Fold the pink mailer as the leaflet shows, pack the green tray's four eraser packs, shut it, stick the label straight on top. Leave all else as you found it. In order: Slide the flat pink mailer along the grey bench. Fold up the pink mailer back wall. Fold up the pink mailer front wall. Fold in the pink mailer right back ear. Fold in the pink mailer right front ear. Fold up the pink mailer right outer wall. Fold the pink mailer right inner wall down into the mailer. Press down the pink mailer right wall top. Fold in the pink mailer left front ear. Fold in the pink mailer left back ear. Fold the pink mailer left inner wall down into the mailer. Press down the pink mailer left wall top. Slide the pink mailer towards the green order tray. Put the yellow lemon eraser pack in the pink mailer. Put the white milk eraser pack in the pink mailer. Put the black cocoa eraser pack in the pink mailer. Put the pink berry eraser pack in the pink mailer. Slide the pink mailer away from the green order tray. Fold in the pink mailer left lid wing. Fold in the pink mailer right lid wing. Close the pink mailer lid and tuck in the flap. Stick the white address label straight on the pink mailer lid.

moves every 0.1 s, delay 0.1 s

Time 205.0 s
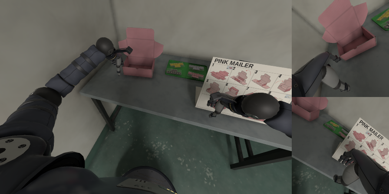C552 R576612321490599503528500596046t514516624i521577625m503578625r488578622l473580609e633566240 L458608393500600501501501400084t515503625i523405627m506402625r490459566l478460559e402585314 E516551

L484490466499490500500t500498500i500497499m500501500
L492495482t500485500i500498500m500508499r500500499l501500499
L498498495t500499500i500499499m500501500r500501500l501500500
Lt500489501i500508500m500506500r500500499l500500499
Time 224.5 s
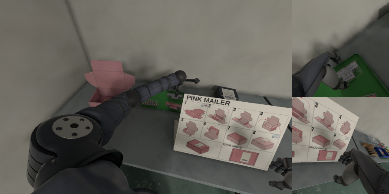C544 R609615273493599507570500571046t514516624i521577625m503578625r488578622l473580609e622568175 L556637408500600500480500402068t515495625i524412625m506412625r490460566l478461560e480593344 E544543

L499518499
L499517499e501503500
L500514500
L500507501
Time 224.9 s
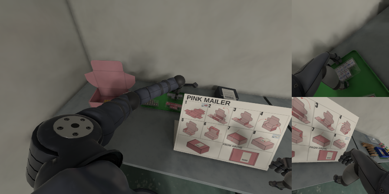C544 R609615273493599507570500572046t514516624i521577625m503578625r488578622l473580609e622568175 L556644408500600500480500402068t515495625i524412625m506412625r490460566l478461560e481595343 E544543

L500504500
hold
hold
Lt500497500i500504500m500504500
Lt500496500i500505500m500505500
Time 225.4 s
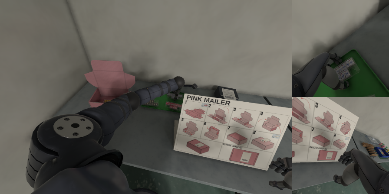C544 R609615273493599508570499572046t514516624i521577625m503578625r488578622l473580609e622568175 L556646408501600500480500402068t515495625i524412625m506412625r490460566l478461560e481595343 E544543

Li500505500m500505500
Lt500496500i500505500m500505500
Lt500501500i500505500m500505500
Li500499500m500501500
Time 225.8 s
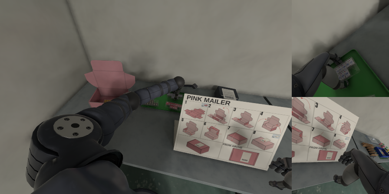C544 R609615273493599507570500572046t514516624i521577625m503578625r488578622l473580609e622568175 L556646408501600500480500402060t515492625i524417625m506417625r490460566l478461560e481595342 E544543

Lt500495500i500501500m500501500r500500499l501500499
Lt501487499i500503499m500503499r500500497l501500497
Lt501483499i499507500m500506499
Lt501486499r500500497l501500497
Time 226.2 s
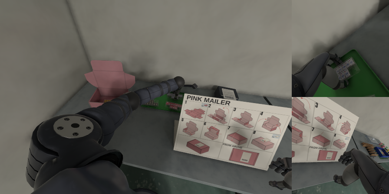C544 R609615273493599507570500572046t514516624i521577625m503578625r488578622l473580609e622568175 L556646408501600500480500402058t515490624i524418625m506418625r490460564l479461558e481595343 E544543

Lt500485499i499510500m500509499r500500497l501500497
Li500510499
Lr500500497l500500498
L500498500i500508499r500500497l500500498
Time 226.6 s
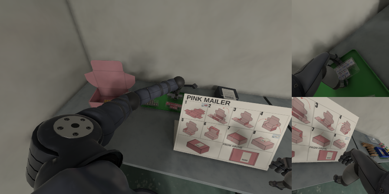C544 R609615273493599507570500572046t514516624i521577625m503578625r488578622l473580609e622568175 L556646408501600500480500402055t515489625i524420626m507420625r491460561l480461555e481595343 E544543

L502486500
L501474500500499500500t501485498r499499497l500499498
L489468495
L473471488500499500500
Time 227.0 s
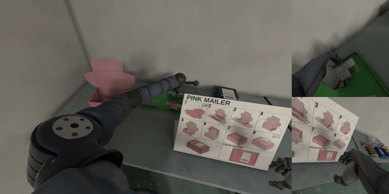C544 R609615273493599507570500572046t514516624i521577625m503578625r488578622l473580609e622568175 L557640408501600500480500402054t515489625i524420625m507420625r491460558l479460553e480593343 E544543

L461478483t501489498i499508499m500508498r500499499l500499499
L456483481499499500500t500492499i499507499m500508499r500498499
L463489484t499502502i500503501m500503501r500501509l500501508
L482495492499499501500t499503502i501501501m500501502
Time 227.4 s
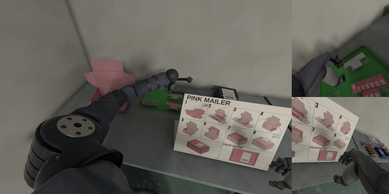C544 R609615273493599507570500572046t514516624i521577625m503578625r488578622l473580609e622568175 L540629401501600500482501402022t516470622i523433624m506432623r490458557l478459551e463594345 E544543

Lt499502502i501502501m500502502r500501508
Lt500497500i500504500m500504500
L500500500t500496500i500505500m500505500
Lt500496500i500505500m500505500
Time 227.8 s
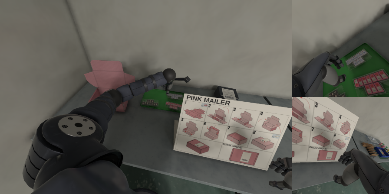C544 R609615273493599507570500572046t514516624i521577625m503578625r488578622l473580609e622568175 L537629400500600500483500402022t515472624i524435625m506435625r490460566l478461560e458594345 E544543

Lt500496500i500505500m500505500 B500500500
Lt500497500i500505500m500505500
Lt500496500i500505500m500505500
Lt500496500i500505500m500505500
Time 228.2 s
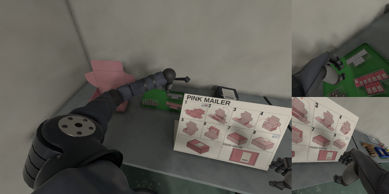C544 R609615273493599507570500572046t514516624i521577625m503578625r488578622l473580609e622568175 L537628400500600500483500402012t515468624i524441625m506441625r490460566l478461560e459594346 E544543

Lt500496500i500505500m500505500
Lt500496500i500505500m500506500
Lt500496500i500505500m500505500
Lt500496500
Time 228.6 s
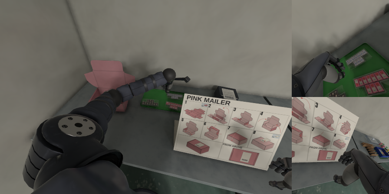C544 R609615273493599507570500572046t514516624i521577625m503578625r488578622l473580609e622568175 L537628400500600500483500402001t515463624i524447626m507447626r490460566l478461560e459594346 E544543

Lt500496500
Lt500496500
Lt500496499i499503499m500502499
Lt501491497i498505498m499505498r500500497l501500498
